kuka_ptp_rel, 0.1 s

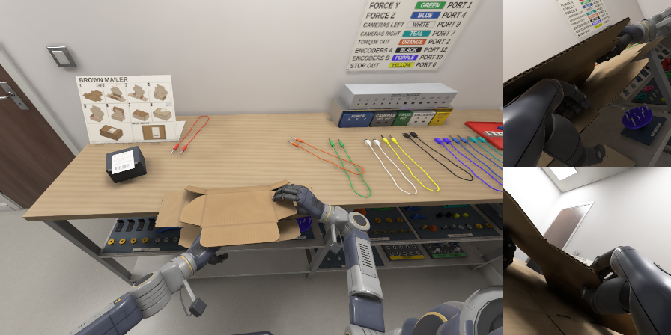R joints 40 13 -21 73 106 -82 -94, 494 -131 928, 40 80 -45, 26 37 89, 0, tips 16 53 120, 20 68 125, 4 67 125, -12 63 121, -28 64 109. L joints 91 44 -137 111 -13 -5 52, 390 35 875, 36 -49 -80, -65 48 -59, 57, tips 15 -11 124, 21 -82 125, 4 -83 125, -12 -83 122, -28 -85 109. Torso joints 605. Base. Head -5 44. Camera 113 -7 1470, 72 -6 -69, -9 -100 0

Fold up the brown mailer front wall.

R: GRIP(0.0)
L: GRIP(55.9)
